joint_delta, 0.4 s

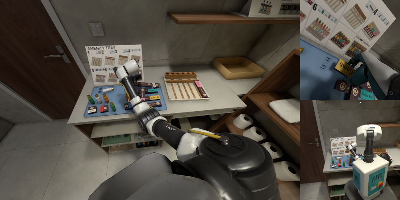R joints 48 -2 69 -19 -82 29, 657 -268 76, 0 1 -100, 86 -51 -1, 36, tips 16 23 125, 22 74 127, 2 75 127, -10 40 66, -21 39 60. Torso joints 332. Base. Head -32 47. Camera 83 -44 579, 55 -36 -76, -52 -85 2

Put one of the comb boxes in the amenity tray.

R502557491462408681485t500503500i500498500m500499500r500500499l500500500 B500500500
